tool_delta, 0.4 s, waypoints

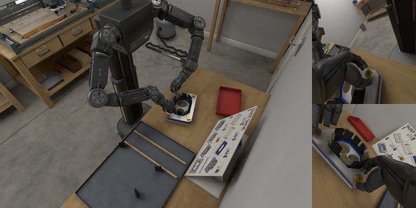R 30 949 713, -3 100 1, 99 3 -12, 31, tips 13 18 104, 20 61 105, 5 61 106, -8 34 55, -18 33 50. L 91 950 896, 3 100 0, 90 -3 44, 32, tips 12 -17 105, 20 -61 105, 5 -62 106, -8 -33 55, -18 -33 50. Base. Camera 1873, -4 78 63, 100 5 0

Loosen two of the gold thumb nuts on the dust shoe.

R497503515496500555499t500500500i500500500m500500500r500500500l500500499 L499497514503500553501t500500500i500500500m500500500l500500500 B500500500
